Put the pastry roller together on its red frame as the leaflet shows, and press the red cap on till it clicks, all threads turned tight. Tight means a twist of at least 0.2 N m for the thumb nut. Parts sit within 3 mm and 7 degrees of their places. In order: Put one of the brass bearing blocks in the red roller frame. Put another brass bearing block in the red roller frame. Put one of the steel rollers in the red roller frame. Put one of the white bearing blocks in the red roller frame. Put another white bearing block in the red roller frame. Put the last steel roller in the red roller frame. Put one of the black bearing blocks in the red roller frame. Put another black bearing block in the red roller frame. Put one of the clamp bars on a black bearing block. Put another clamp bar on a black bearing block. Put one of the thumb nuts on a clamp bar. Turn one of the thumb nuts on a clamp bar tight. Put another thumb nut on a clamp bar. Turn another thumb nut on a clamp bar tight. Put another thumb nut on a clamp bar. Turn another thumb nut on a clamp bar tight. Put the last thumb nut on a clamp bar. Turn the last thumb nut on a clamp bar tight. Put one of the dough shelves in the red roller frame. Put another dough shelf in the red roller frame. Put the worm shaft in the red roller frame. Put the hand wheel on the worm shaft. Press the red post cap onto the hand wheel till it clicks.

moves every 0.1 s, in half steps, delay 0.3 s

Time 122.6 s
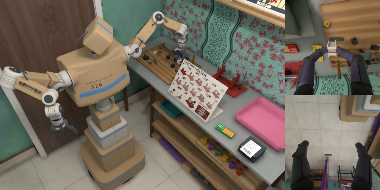C543 R383777458500600500580500560126t500426646i500574647e337681476 L574790665500600500446500584016t500516645i500483646e520697657

L521480516502498498500
L508490507
hold
hold
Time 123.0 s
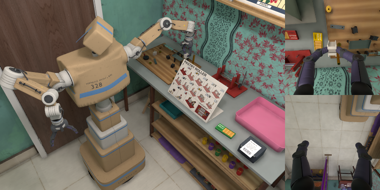C543 R383777458500600500580500560126t500426646i500574647e337681477 L587782672500600500442500581016t500516645i500483646e534702646

hold
B501500500
L496496502 B505502500
B511505500
B517508500
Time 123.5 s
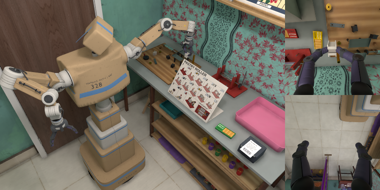C543 R383777458500600500580500560126t500426646i500574647e337681476 L587782672501600500442500581016t500516645i500483646e534702645

B522510501
B527512501
B533515500
B537517500
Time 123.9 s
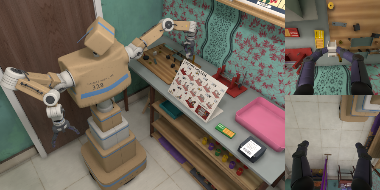C543 R388777455500600500580500560126t500426646i500574647e344681473 L592782669501600500442500581016t500516645i500483646e540702642

B541518501
B544519501
B548521501
B550522501
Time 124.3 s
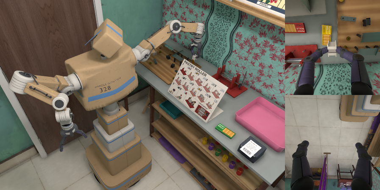C543 R400777448500600500580500560126t500426646i500574647e355681467 L604782663501600500442500581016t500516645i500483646e551702636

B551523501
B552524501
B552524500
B551523500
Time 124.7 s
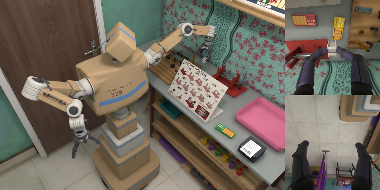C543 R420777437500600500580500560126t500426646i500574647e374681456 L623782652501600500442500581016t500516645i500483646e570702626

B550522501
B548521501
B546520501
B543519501
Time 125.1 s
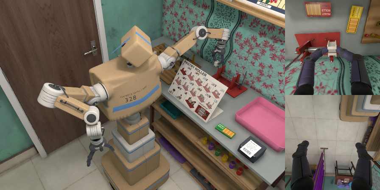C543 R445777424500600500580500560126t500426646i500574647e401681441 L647782639501600500441500581016t500516645i500483646e596702612

B539518500
B534516500
B530514501
B525511501
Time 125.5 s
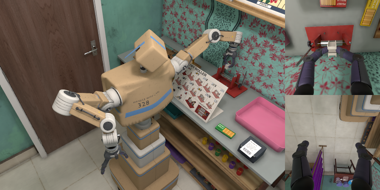C543 R461777415500600500580500560126t500426646i500574647e415681433 L663782631501600500441500581016t500516645i500483646e610702604

B519508500
B513506500
B507503500
hold
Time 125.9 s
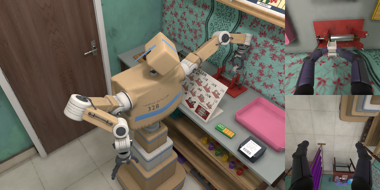C543 R475777407500600500580500561126t500426646i500574647e429681426 L677782624501600500441500581016t500516645i500483646e624701597

hold
hold
hold
hold
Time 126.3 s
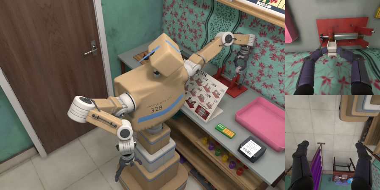C543 R478777406500600500580500561126t500426646i500574647e431681425 L679782622501600500441500581016t500516645i500483646e626701596

Lt500469482i500546468
hold
hold
L499506494
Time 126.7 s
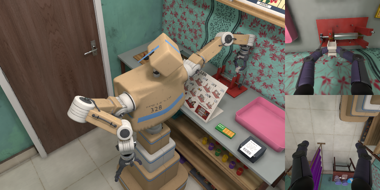C543 R478777406500600500580500561126t500426646i500574647e432681424 L679782622501600500441500581016t500516645i500483646e626702596

L503516488
L501522492
L498524496
L498520500
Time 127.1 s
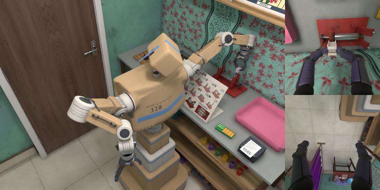C543 R477777406500600500580500561126t500426646i500574647e431681424 L680784621501600500441500581016t500516645i500483646e627703596

L496514500
L496508500
L498504500
L498500502
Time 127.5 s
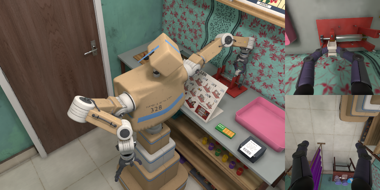C543 R477777406500600500580500561126t500426646i500574647e431681424 L680789621501600500441500581016t500516645i500483646e627705597

hold
L496498500
hold
hold
L498502502498500500500
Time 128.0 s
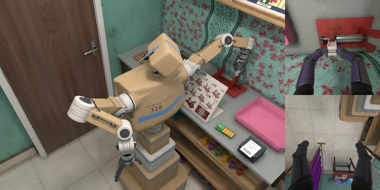C543 R477777406500600500580500561126t500426646i500574647e431681424 L680790621501600500441500581016t500516645i500483646e627706597

L498510502496500500500
L496514502
L496510502
L496506500
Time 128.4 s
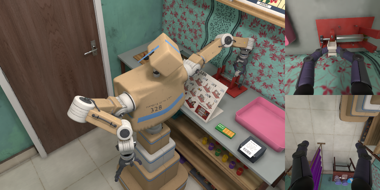C543 R477777406500600500580500561126t500426646i500574647e431681424 L680791621501600500441501581016t500516645i500483646e627706597

L498504500
hold
hold
hold
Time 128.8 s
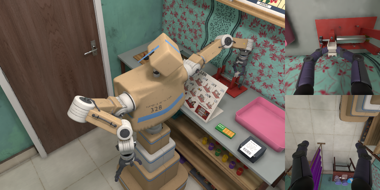C543 R477777406500600500580500561126t500426646i500574647e431681424 L680794621501600499441502581016t500516645i500483646e628709598

hold
L496496500
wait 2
L496514500
L496534500
L498546500
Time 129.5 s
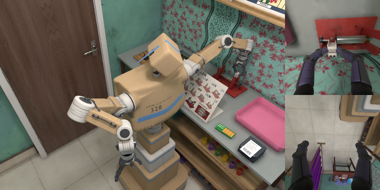C543 R477777406500600500580500561126t500426646i500574647e431681424 L680794621501600499441502581016t500516645i500483646e628709598

L496550500
L496542500
L496530500
L496518500
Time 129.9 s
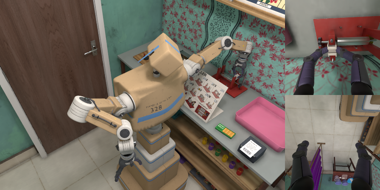C543 R477777406500600500580500561126t500426646i500574647e431681424 L680801621501600499441502581016t500516645i500483646e629713599

L496510500
L496504500
hold
hold
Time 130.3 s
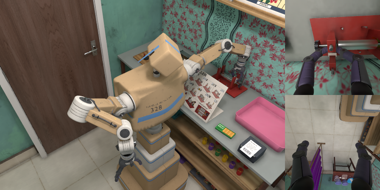C543 R477777406500600500580500561126t500426646i500574647e431681424 L680809621501600499441502581016t500516645i500483646e629718599

Lt500483493i500527488
Lt500501500i500501500
Lt500502500i500498500
Lt500504500i500496500
Lt500507501i500494500
Lt500509501i500493500
Lt500511502i500495500
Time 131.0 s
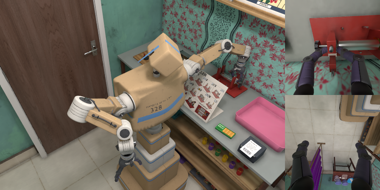C543 R477777406500600500580500561126t500426646i500574647e431681424 L680809621501600499441502581020t500518645i500482646e629718599

Lt500512502i500498500
L496486504t500512502
L498466502t500509502
L498434500t500500501
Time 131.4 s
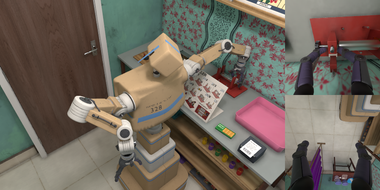C543 R477777406500600500580500561126t500426646i500574647e431681424 L680809620501600499441502581032t500523644i500475646e629718599

L494406499t500495500
L485404507t500494499
L472422520500496500500
L455454532500494500500t500498500
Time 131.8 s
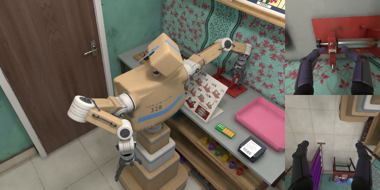C543 R478777406500600500580500561126t500426646i500574647e431681424 L680800621501600499441502581040t500531647i500475646e628710599

L438480547500492500500
L436496547500490502500
L451500534500492502500
L470500520500496502500
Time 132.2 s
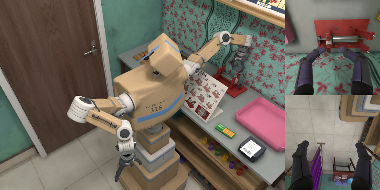C543 R477777406500600500580500561126t500426646i500574647e431681424 L675787625502600499439502579035t500526646i500475646e623703601

L485498507
hold
hold
hold
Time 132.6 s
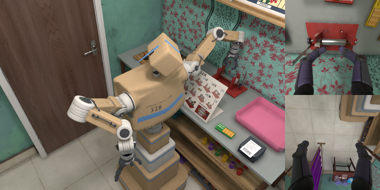C543 R477777406500600500580500561126t500426646i500574647e432681424 L665787632501600499435502576035t500526646i500475646e615701608

B498500500
B493498500
B485496500
B476494499
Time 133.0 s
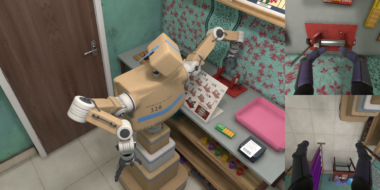C543 R477777406500600500580500561126t500426646i500574647e431681425 L665787632501600499435501576035t500526646i500475646e615701608

B468492499
B460490499
B454489499
B448487499
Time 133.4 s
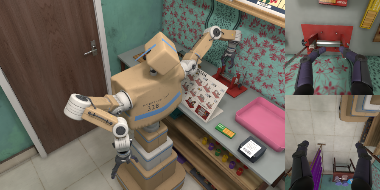C543 R471777411500600500580500560126t500426646i500574647e426681429 L659787637500600499435501576035t500526646i500475646e610701612

B442486499
B437485499
B435484498
B433483498
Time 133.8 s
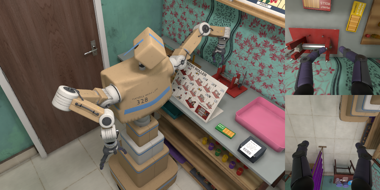C543 R454777424500600500580500560126t500426646i500574647e410681441 L642787650500600499435501576035t500526646i500475646e595701624

B431482499
B432483499
B432483498
B433484498
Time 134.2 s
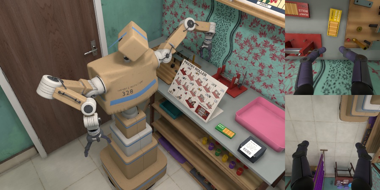C543 R431777443500600500580500560126t500426646i500574647e388681460 L620787668501600499436501577035t500526646i500475646e573701641

B436484499
B439485499
B445487499
B452488499
